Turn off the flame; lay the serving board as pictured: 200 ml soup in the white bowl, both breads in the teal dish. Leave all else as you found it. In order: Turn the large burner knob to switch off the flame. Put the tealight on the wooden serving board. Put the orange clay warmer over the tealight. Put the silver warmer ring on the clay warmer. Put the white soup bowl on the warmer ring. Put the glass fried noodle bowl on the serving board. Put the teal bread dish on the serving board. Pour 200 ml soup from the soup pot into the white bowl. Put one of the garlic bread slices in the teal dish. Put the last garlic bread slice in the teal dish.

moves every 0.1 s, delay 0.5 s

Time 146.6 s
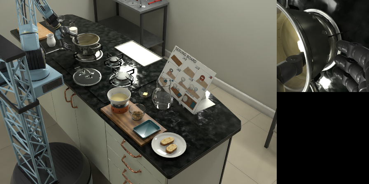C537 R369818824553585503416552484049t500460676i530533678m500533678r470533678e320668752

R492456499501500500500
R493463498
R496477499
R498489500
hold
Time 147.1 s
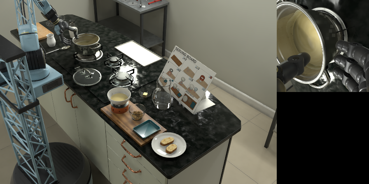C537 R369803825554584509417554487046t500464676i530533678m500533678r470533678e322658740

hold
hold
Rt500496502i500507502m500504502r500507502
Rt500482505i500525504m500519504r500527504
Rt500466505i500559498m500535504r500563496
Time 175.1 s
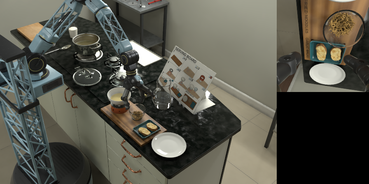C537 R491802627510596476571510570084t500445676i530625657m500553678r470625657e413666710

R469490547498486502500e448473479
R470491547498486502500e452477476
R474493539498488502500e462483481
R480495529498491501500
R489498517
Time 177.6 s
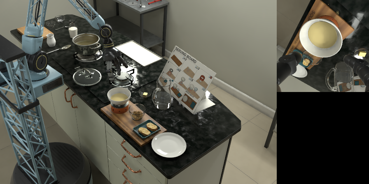C537 R463787668517595473531521593084t500445676i530625657m500553678r470625657e368643703

done
